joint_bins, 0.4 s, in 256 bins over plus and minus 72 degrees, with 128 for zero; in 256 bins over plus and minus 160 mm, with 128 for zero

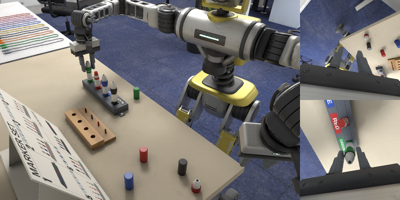R joints 88 97 -85 116 -89 92 118, 311 -449 102, 0 -1 -100, 99 -17 0, 33. L joints 111 51 -105 71 -59 109 58, 453 322 210, -31 -22 -92, 58 -82 0, 35. Torso joints 343. Base. Camera 854 387 601, -62 -54 -57, -66 75 1

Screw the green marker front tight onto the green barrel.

123 128 133 128 129 127 43 77 128 128 128 128 128 128 128 82 128 128 128 128
